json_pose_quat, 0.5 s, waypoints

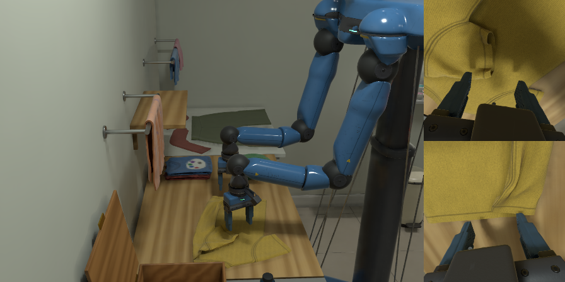R 469 -115 65, -2 0 -100, 99 -14 -2, 68. L 472 154 67, -3 -2 -100, -93 -37 3, 69. Base. Camera 663 1422 901, -7 -92 -38, -100 8 -1
{"right": {"position": [0.469, -0.115, 0.065], "rotation": [0.007, -0.754, -0.657, 0.009], "gripper": 0.068}, "left": {"position": [0.472, 0.154, 0.067], "rotation": [0.014, 0.826, -0.563, -0.007], "gripper": 0.069}, "base": [0.000, 0.000, 0.000]}

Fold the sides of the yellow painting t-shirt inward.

{"right": {"position": [0.343, -0.089, 0.048], "rotation": [-0.001, -0.779, -0.627, -0.003], "gripper": 0.040}, "left": {"position": [0.333, 0.215, 0.049], "rotation": [-0.001, 0.826, -0.563, 0.001], "gripper": 0.042}}
